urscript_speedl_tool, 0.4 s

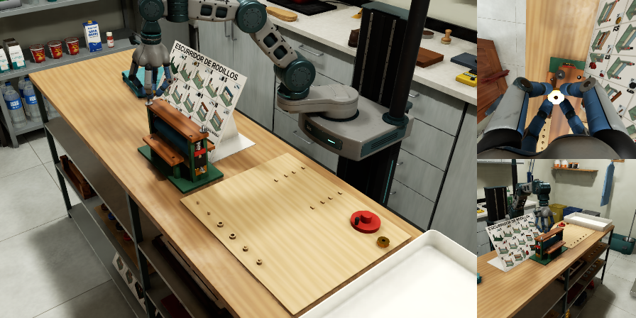R -272 642 1315, -10 100 -2, 100 10 -1, 25, tips 0 -23 156, 22 0 156, 0 21 156, -22 0 156. Base. Camera 875, 0 56 83, 100 0 0

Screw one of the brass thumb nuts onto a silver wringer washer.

speedl(in_tool([0.055, -0.037, 0.025, -0.23, 0.06, 0.04]), a=5)
rq_move(239)
set_thumb([0.000, 0.000, 0.000])
set_index([0.000, 0.000, 0.000])
set_middle([0.000, 0.000, 0.000])
set_ring([0.000, 0.000, 0.000])
set_base([0.000, 0.000, 0.000])
